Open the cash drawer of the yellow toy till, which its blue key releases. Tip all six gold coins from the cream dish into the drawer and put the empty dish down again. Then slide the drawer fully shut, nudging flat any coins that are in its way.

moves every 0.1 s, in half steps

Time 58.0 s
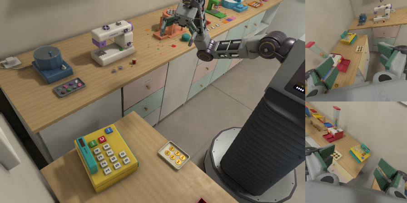C546 R534602439468547418405489531112e598659518 L637610333417547529533501594112e753654296

R503496500 L503498500
R500500497500502500500
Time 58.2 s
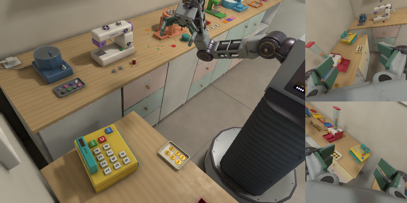C546 R534602439468547418406489531112e598658518 L637610332417547529533501594112e753654296

R494506491501504498500
R485518480502508497500
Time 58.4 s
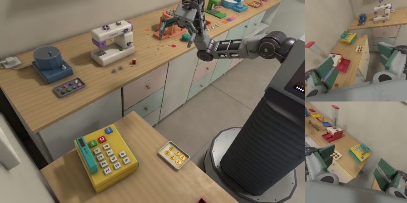C546 R533603438467548419406490533112e598658519 L637610332417547529533501594112e753654296

R475526470503514495487
R463538459505518493500
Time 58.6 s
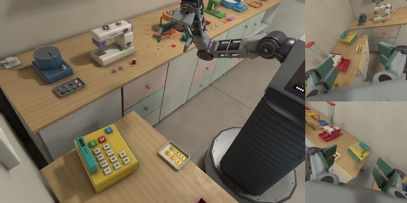C546 R529607434463550422408491538100e598658519 L637610332417547529533501594112e753654296

R454548450505522493471
R444558441504528491500
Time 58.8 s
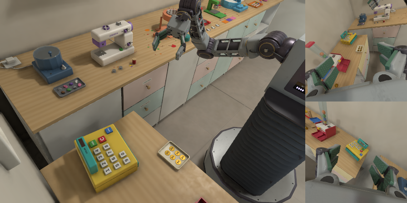C546 R524613428458553426411493546084e598656520 L637610332417547529533501594112e753654296

R438566431505532489462
R442564434507530490500
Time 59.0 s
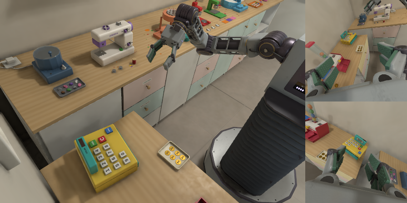C546 R518619423454556431415496553067e595651521 L637610333417547529533501594112e753654296

R449556441506526492500
R454548448503524492478
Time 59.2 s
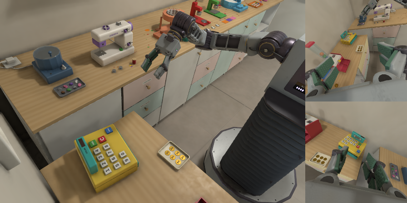C546 R512626416450559437421497561054e592645521 L637610332417547529533501594112e753654296

R465534463502518494500
R481518479502510497500
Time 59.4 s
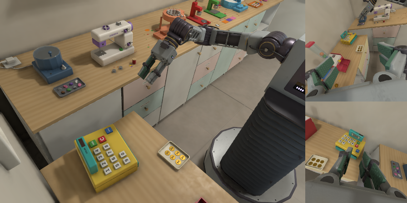C546 R508631411447562442425498567031e589637521 L637610332417547529533501594112e753654296

R491508489501506498500
R493506490500506500500
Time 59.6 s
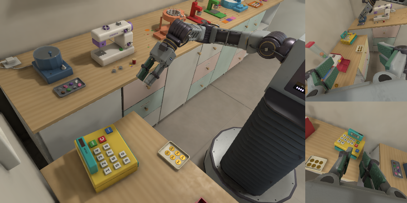C546 R506633410446563444427498569031e588634522 L637610333417547529533501594112e753654296

R494508488500506500500
R493508485501504498500
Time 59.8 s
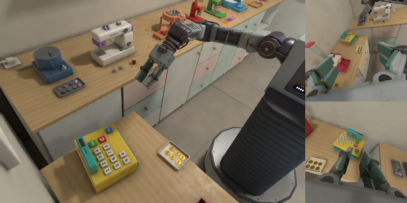C546 R505634408445563445429499570031e587631522 L637610333417547529533501594112e753654296

R494508488501504498500
R492506494501506498500e491470496
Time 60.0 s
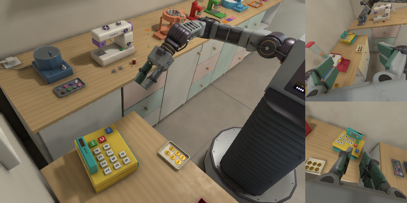C546 R504635407444564447430499571031e586626522 L637610332417547529533501594112e753654296

R492508494500506497500e488490486
R491508491501506498500e487504484
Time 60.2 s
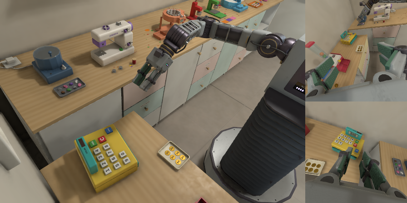C546 R503637406444565448432499573031e585624521 L637610332417547529533501594112e753654296

R493508490500506500500e486526475
R493508490501506498478e485542470
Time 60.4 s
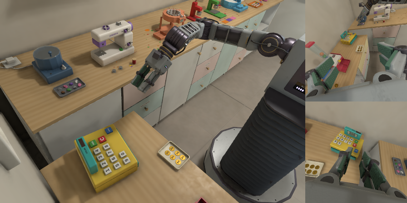C546 R501638405443565450434499575031e584626519 L637610332417547529533501594112e753654296

R487518484502506497500e481558454
R475526473502510497500e475566438
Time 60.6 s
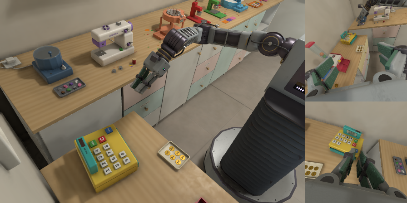C546 R499640403443566452435500576009e582631515 L637610333417547529533501594112e753654296

R468536465502514494500e473564427
R465538463503516495491
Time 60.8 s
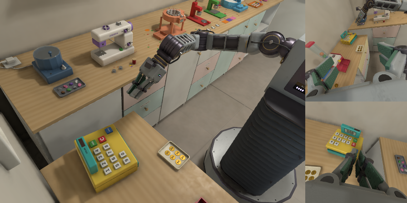C546 R495645399442568456440500580007e579638507 L637610332417547529533501594112e753654296

R457548460503518495500
R449558454503518495500
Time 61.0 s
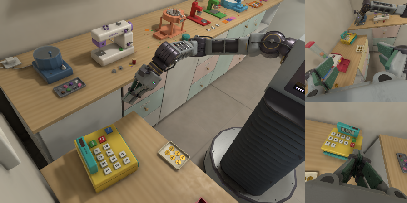C546 R490651394441570461445500583000e577643499 L637610332417547529533501594112e753654296

R449560454503514495500
R455554460502510497500
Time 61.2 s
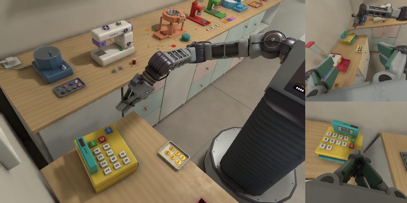C546 R484657389441572464449500586000e575646490 L637610332417547529533501594112e753654296

R464544474500506500500
R473534483499504502500
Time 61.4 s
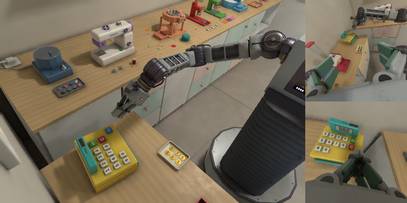C546 R480662386440572466450500587000e574648484 L637610332417547529533501594112e753654296

R480520490
R489514495
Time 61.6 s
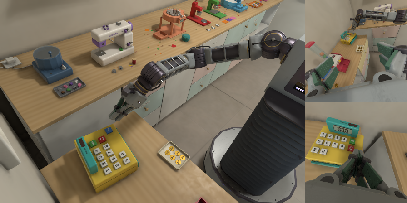C546 R478664385440572466451500587000e574649481 L638610332417547529533501594112e753654296

R497506498
R500500500
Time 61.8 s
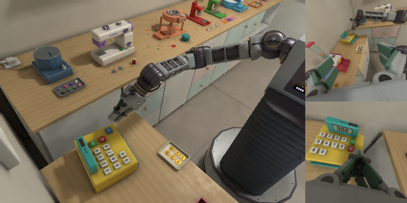C546 R478665385439572466451500587000e574649481 L637610332417547529533501594112e753654296

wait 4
R503494502
R503492502
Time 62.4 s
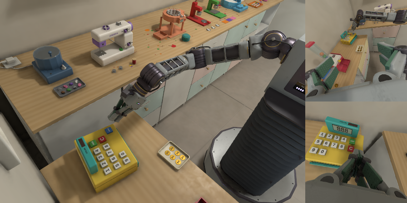C546 R478665385439572466451500587000e574649481 L637610332417547529533501594112e753654296

hold
hold
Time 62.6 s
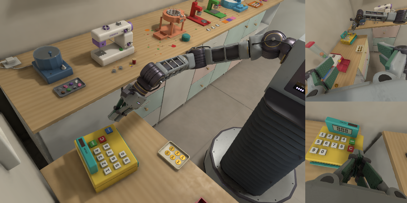C546 R478665385439572466451500587000e574649481 L637610332417547529533501594112e753654296

hold
R497500500
R491508499
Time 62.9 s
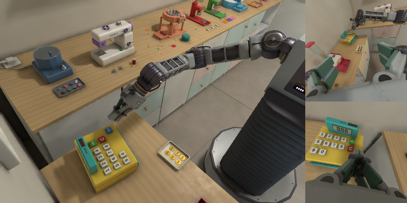C546 R478665385439572466451500587000e574649481 L637610332417547529533501594112e753654296

R482518494
R475524490500500500500
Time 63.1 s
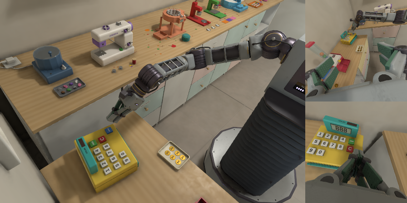C546 R475667385439572466451500587000e574650479 L638610332417547529533501594112e753654296

R471530489
R471532492
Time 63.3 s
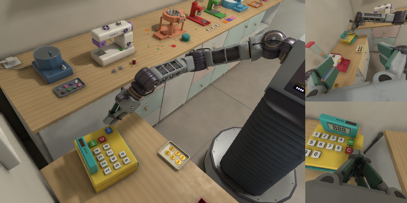C546 R472671383440572466451500587000e573650476 L637610332417547529533501594112e753654296

R479532495
R488528496500502500500
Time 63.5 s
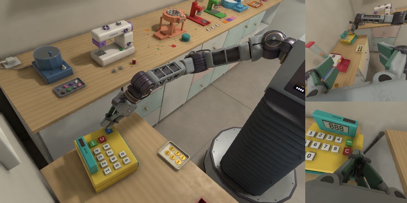C546 R469675383440572466451500587000e573651474 L637610332417547529533501594112e753654296

R497522498
R501514498
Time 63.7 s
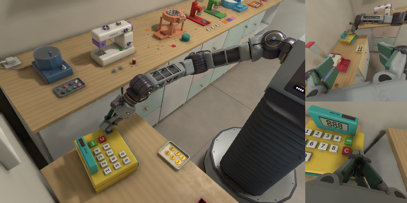C546 R468678382440572466451500587000e574651472 L637610332417547529533501594112e753654296

R503508502
R503504502
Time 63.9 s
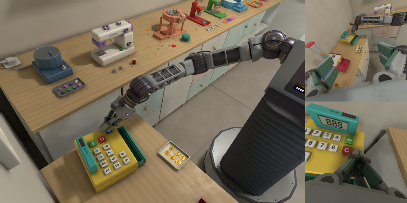C546 R468679382439572466451500587000e574652473 L638610332417547529533501594112e753654296

hold
hold
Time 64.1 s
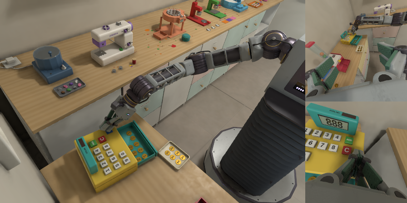C546 R468679382439572466451500587000e574652473 L638610332417547529533501594112e753654296

hold
R502496501
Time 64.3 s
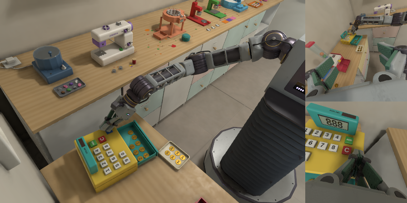C546 R468679382439572466451500587000e574652473 L638610332417547529533501594112e753654296

R502486501
R504472501
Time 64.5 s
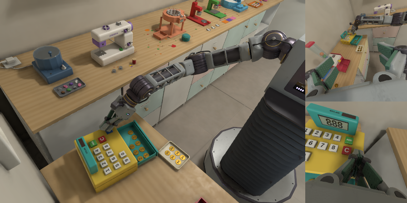C546 R468678382440572466452500587000e574651472 L637610332417547529533501594112e753654296

R510462500500502500510
R523460495500510500508
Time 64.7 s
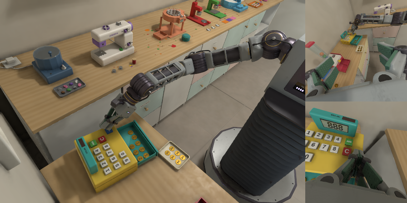C546 R469675382439572467452500588000e573650473 L637610332417547529533501594112e753654296

R541464490500518500531
R567476482501528498500
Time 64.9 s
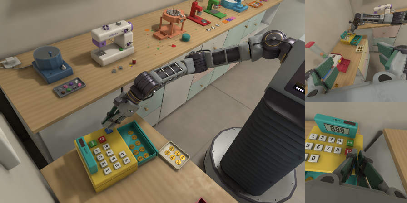C546 R472672382438572469456500590006e573650473 L637610333417547529533501594112e753654296

R586488475501536496540
R601498469501544496538
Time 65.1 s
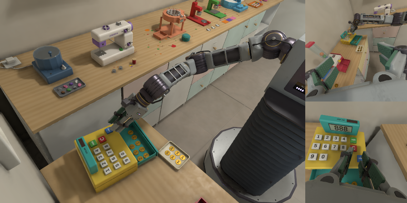C546 R482670379435573479470501595036e574652472 L638610332417547529533501594112e753654296

R608502469501548496540e502508460
R618506466501550496525e492486460
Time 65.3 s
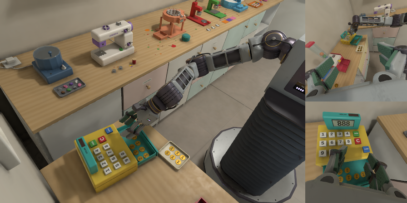C546 R493671375434574490487501599066e574654469 L637610332417547529533501594112e753654296

R615506466501550496539e484466454
R618512466501550496500e485460442
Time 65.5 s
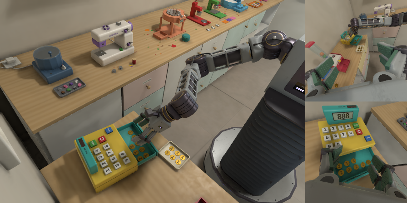C546 R503671373433574499501501600083e573650465 L638610332417547529533501594112e753654296

R616516468499550494524e487460432
R616520468499550494500e492462425
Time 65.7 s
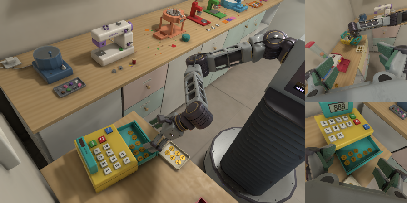C546 R518674369436576514524502597112e571646459 L638610332417547529533501594112e753654296

R612524470502548494500e497464422
R595520474502540494500e504474429
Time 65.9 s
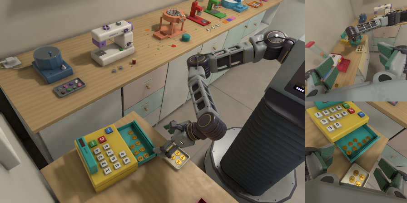C546 R530677366440576525541502591112e571642451 L638610332417547529533501594112e753654296

R574516479501532496500e505474442
R566516483501528496500e500456448
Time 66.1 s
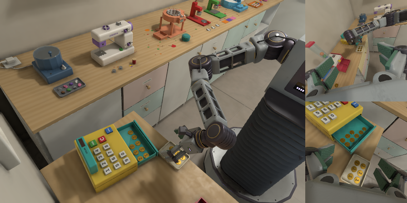C546 R538679363445577532551501586112e571640446 L638610332417547529533501594112e753654296

R563516484501526496500e499448453
R563516484498526496500e502450452
